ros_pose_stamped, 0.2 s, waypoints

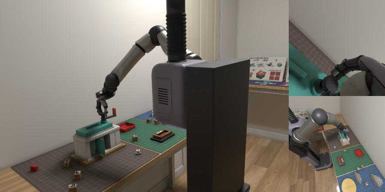R 536 -14 195, -1 0 -100, 100 -8 -1, 37, tips 13 14 105, 20 64 105, 5 64 106, -9 34 54. Base. Camera -437 639 552, 69 -68 -23, -71 -70 -5
pose: {position: {x: 0.5358, y: -0.0137, z: 0.1952}, orientation: {x: -0.734, y: -0.679, z: 0.002, w: 0.005}}
gripper: {position: 0.0367}
thumb: {thumb_x: 0.0129, thumb_y: 0.0144, thumb_z: 0.1045}
index: {index_x: 0.0203, index_y: 0.0635, index_z: 0.1052}
middle: {middle_x: 0.0052, middle_y: 0.0638, middle_z: 0.1056}
ring: {ring_x: -0.0086, ring_y: 0.0340, ring_z: 0.0535}
base: {forward: 0.0000, left: 0.0000, turn_left: 0.000}

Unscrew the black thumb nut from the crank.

pose: {position: {x: 0.5347, y: -0.0127, z: 0.1961}, orientation: {x: -0.913, y: -0.409, z: 0.001, w: 0.001}}
gripper: {position: 0.0372}
thumb: {thumb_x: 0.0133, thumb_y: 0.0139, thumb_z: 0.1046}
index: {index_x: 0.0203, index_y: 0.0631, index_z: 0.1052}
middle: {middle_x: 0.0052, middle_y: 0.0640, middle_z: 0.1056}
ring: {ring_x: -0.0086, ring_y: 0.0341, ring_z: 0.0549}
base: {forward: -0.0001, left: -0.0001, turn_left: 0.000}
